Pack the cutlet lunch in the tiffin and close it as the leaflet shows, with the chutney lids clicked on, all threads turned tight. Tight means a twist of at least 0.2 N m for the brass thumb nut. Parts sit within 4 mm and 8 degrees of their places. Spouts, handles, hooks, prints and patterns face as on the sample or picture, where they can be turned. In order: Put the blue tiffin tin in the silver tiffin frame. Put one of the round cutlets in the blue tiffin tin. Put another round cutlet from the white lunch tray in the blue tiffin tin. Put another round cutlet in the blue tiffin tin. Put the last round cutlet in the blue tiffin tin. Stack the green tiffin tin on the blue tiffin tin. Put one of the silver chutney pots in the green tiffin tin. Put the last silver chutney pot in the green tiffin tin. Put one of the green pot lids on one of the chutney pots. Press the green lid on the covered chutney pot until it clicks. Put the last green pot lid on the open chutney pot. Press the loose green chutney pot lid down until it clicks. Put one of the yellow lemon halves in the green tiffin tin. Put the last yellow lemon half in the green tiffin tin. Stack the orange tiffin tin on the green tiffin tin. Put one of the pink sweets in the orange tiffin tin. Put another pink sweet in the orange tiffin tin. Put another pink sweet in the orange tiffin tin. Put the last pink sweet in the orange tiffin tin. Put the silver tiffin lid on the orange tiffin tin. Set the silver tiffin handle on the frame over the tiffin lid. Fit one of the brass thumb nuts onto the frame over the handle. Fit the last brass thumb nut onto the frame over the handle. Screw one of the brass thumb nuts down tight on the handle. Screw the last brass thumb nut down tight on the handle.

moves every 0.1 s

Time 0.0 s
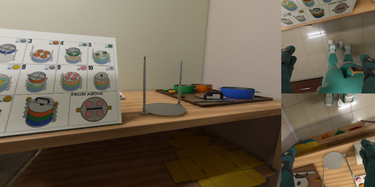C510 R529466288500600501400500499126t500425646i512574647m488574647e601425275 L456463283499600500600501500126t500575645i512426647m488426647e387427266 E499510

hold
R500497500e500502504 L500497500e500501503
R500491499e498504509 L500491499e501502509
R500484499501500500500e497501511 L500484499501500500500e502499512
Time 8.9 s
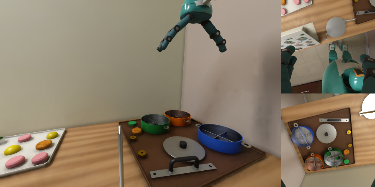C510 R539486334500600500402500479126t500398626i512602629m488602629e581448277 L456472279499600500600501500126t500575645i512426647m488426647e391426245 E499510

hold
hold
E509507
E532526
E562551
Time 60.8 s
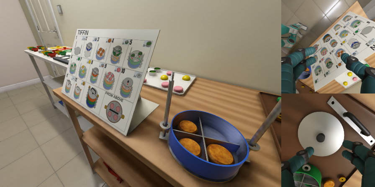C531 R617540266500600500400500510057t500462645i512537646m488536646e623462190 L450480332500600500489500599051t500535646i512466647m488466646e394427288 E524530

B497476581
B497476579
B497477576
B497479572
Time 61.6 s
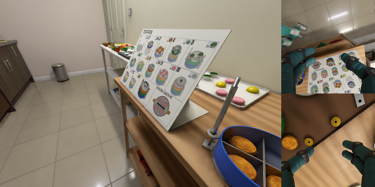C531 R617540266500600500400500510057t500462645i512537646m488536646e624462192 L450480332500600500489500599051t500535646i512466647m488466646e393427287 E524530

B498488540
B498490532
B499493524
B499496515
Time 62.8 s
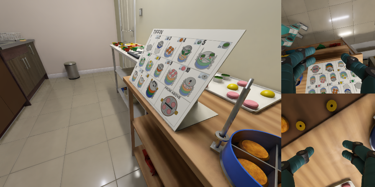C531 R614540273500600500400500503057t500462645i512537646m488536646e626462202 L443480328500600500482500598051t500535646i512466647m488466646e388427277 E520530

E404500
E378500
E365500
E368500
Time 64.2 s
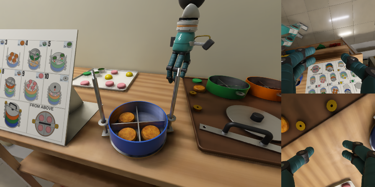C531 R534540344500600500434500425057t500462645i512537646m488536646e597462308 L382480247500600500413500549051t500535646i512466647m488466646e387427172 E470530

R519501511500491500500
R530503518500487500500
R537505521500484500500i500499500
R542505524500482500500
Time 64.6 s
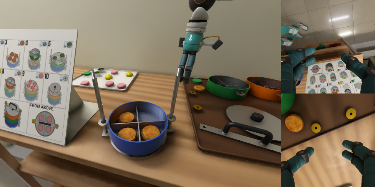C531 R546541351500600500449500414057t500462645i512537647m488536646e601462305 L382480247500600500413500549051t500535646i512466647m488466646e387427172 E470530

R543506525500481500500
R542508525500480500500
R538510522500481500500
R528511516500485499500
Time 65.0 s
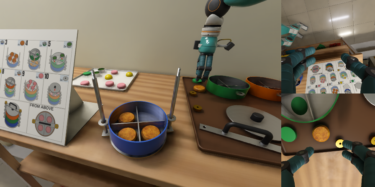C531 R563544361499600500474499403057t500462645i512536647m488536646e605464303 L382480247500600500413500549051t500535646i512466647m488466646e387427172 E470530

R516511509500489499500e498503501
R506508504500494500500
hold
hold
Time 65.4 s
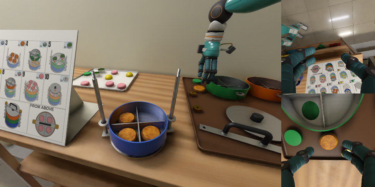C531 R568548364500600499484499401057t500462645i512536647m488536646e604465303 L382480247500600500413500549051t500535646i512466647m488466646e387427172 E470530

hold
R500508500501496500500
R499517500500492500500
R499522499500493500500
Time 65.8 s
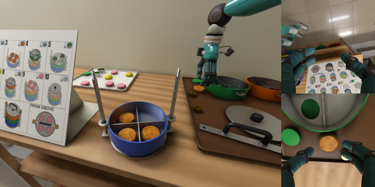C531 R568552364500600500490500400057t500462645i512536647m488536646e604467304 L382480247500600500413500549051t500535646i512466647m488466646e387427172 E470530

R499520500
R500518499500499500500
R500514500
R501509500
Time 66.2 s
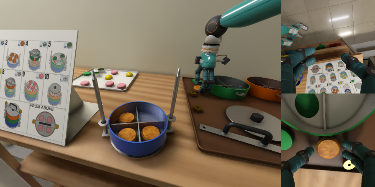C531 R567559364500600500493500400057t500462645i512536647m488536646e603471305 L382480247500600500413500549051t500535646i512466647m488466646e387427172 E470530

hold
R500500500
Rt500504500i500496499m500496500
Rt500505500i500495499m500495500
Ri500495500
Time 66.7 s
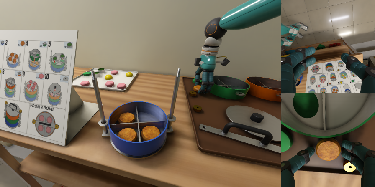C531 R567560364500600500493500400052t500465645i512534646m488534646e603472305 L382480247500600500413500549051t500535646i512466647m488466646e387427172 E470530

Rt500505500i500496500m500495500
Rt500505500i500496500m500495500
Ri500496500
Rt500501500i500499500m500499500
Rt500504499i500497500m500497500
Rt500508498i500495499m500495499
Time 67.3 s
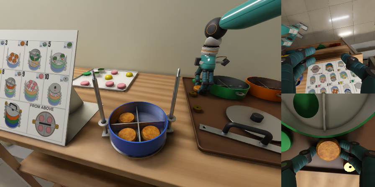C531 R567560364500600500493500400045t500468646i512531647m488530647e603472305 L382480247500600500413500549051t500535646i512466647m488466646e387427172 E470530

Rt500509498i500494499m500494499
Rt500509498i500493499m500493499
Ri500492499
Rm500493499
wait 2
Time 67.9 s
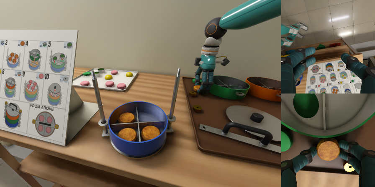C531 R567560364500600500493500400042t500470645i512529647m488528647e603472305 L382480247500600500413500549051t500535646i512466647m488466646e387427172 E470530

R500491500500498500500
R499481500500497499500
R496471498500495499500
R491466493500494500500
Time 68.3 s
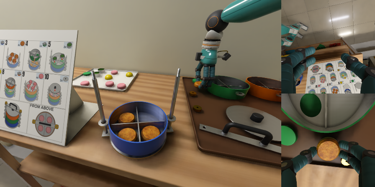C531 R567553363501600500498500400042t500470645i512529647m488528647e604468304 L382480247500600500413500549051t500535646i512466647m488466646e387427172 E470530

R482464485499492500500
R473467477499491499500e503482497
R466472472499492499500e500483498
R465475470499492500500
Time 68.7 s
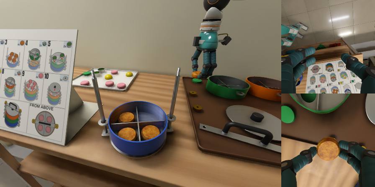C531 R556539354502600500510499400042t500470645i512528647m488528647e605460302 L382480247500600500413500549051t500535646i512466647m488466646e387427172 E470530

R464475470500492500500
R464478470499492499500
R463477470499492500500
R463477470499492500500
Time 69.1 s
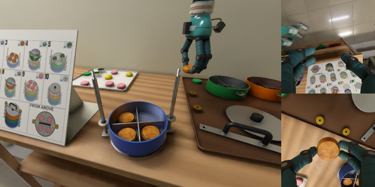C531 R541528341502600500522499402042t500470645i512528647m488528647e603457303 L382480247500600500413500549051t500535646i512466647m488466646e387427172 E470530

R464477470499492500500
R464477470499492500500e481492509
R464477470499492500500e478491510
R464477470499492499500e475493511
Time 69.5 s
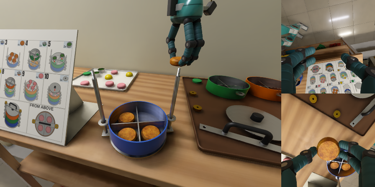C531 R525518328503600500533499406042t500470645i512528647m488528647e595454307 L382480247500600500413500549051t500535646i512466647m488466646e387427172 E470530

R464477470499492499500e472494511
R463478470499492500500e469493510
R463487470499491500500e466496510
R465498471499489500500e465501509
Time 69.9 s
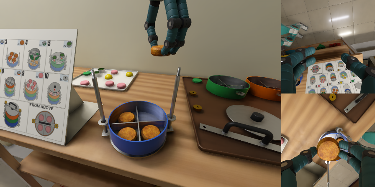C531 R509510315504600499545498411041t500470645i512528647m488528647e582451312 L382479247500600500413500549051t500535646i512466647m488466646e387427172 E470530

R474516478499489500500e473509508
R484532487499490500500e482516506
R494542494498491499500e490521505
R498542498499492500500
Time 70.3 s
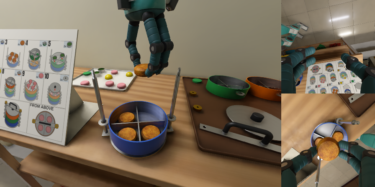C531 R501521308505600498558496419041t500470645i512528647m488528647e573457315 L382480247500600500413500549051t500535646i512466647m488466646e387427172 E470530

R500544499500493500500
R500542500500494500500
R500533500500495500500
R501523500500496500500
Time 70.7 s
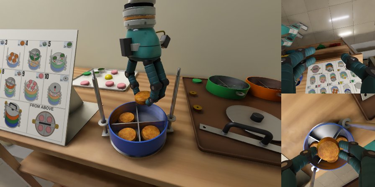C531 R501539308506600498565495425041t500470645i512528647m488528647e571467316 L382480247500600500413500549051t500535646i512466647m488466646e387427172 E470530

R500512500
hold
hold
hold
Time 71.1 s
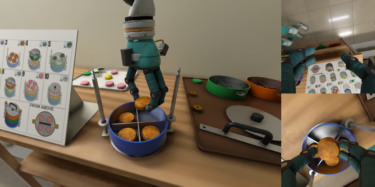C531 R501542308506600498567495426041t500470645i512528647m488528647e571469316 L382480247500600500413500549051t500535646i512466647m488466646e387427172 E470530

R504507504501500497500
R507514507502500495500
R506518507502500496500
R504519505501500498500
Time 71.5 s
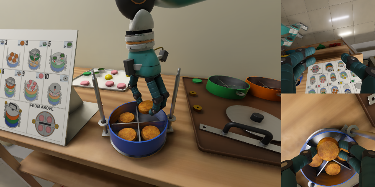C531 R503548311511599500567493426041t500470645i512528647m488528647e570471316 L382480247500600500413500549051t500535646i512466647m488466646e387427172 E470530

R502516503
R501512501
R500506500
Rt500506499i500495499m500496499
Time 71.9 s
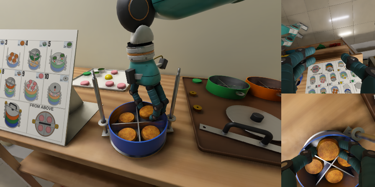C531 R504552311511599501566493426042t500470645i512528647m488528647e569474316 L382480247500600500413500549051t500535646i512466647m488466646e387427172 E470530

Rt500502500i500498500m500498500
Rt500499500i500501500m500501500
Rt500498500i500502500m500502500
Rt500498500i500503500m500503500
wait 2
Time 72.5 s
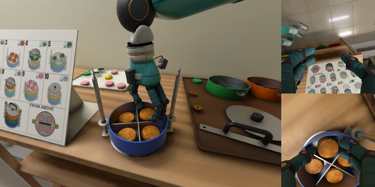C531 R504552311511599500566493426047t500467645i512531647m488531647e569474316 L382480247500600500413500549051t500535646i512466647m488466646e387427172 E470530

R500497500i500501500m500502500
R500495500
R500496500m500501500
hold
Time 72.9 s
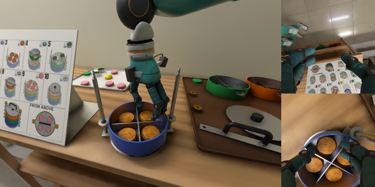C531 R504551311511599500566493426048t500467645i512532647m488532647e569473316 L382480247500600500413500549051t500535646i512466647m488466646e387427172 E470530

hold
R499489499500503500500e499491501
R497477498501506501500
R497464498501510501500
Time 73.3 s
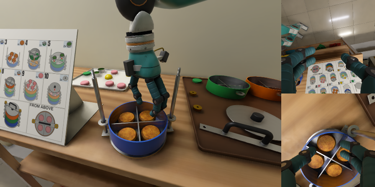C531 R503546311511599501563494423048t500467645i512532647m488532647e570470316 L382480247500600500413500549051t500535646i512466647m488466646e387427172 E470530

R499454499501513501500
R500449500501514501500
R500448500501514501500
R500448501501515500500e504472496
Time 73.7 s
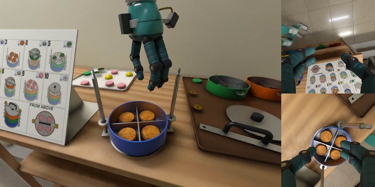C531 R503525311509600500547496412048t500467645i512532647m488532647e572459315 L382480247500600500413500549051t500535646i512466647m488466646e387427172 E470530

R504450503501516500500e506472494
R515457509501518501500
R527468515502520502500t500496500i500504500m500504500
R538487520501520501500t500487500i500513500m500512500
